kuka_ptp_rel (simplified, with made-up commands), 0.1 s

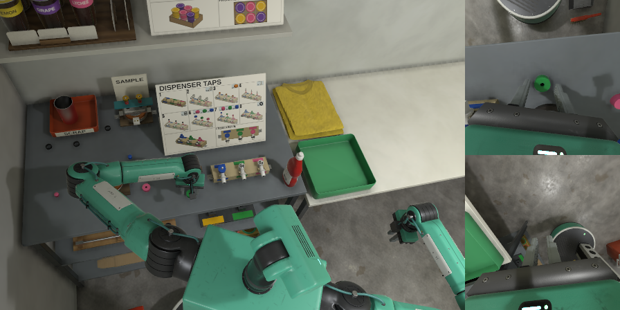R joints 68 85 -75 115 -94 85 -77, 452 -478 167, -1 0 -100, -95 -30 0, 17. L joints 58 65 -84 119 -112 77 -109, 445 313 29, -1 0 -100, -25 97 0, 48. Torso joints 726. Base. Camera -205 86 1453, 53 6 -85, 28 -96 10

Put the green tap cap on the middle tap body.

L: PTP_REL {A1 -0.23, A2 -0.12, A3 -0.10, A4 -0.19, A5 -0.24, A6 -0.22, A7 0.01}
